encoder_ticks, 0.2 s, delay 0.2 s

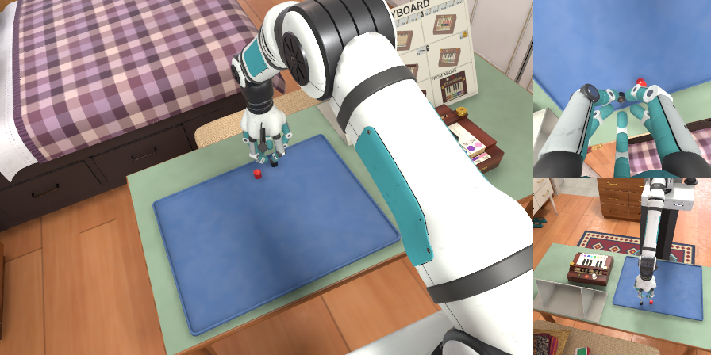R joints -3 60 70 -1 50 -13, 720 28 90, 0 -1 -100, 96 27 -1, 27, tips 0 -22 147, 21 -7 147, 12 17 146, -13 17 147, -21 -7 147. Torso joints 765. Base. Camera 46 195 826, 63 -14 -77, -36 -92 -13
2019,2736,2843,2042,2614,1904,27,0,-22,147,21,-7,147,12,17,146,-13,17,147,-21,-7,147,765,0,0,2048

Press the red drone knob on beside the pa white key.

1980,2786,2795,2045,2610,1882,27,0,-21,146,20,-7,147,12,17,146,-12,17,147,-20,-7,147,765,0,0,2048
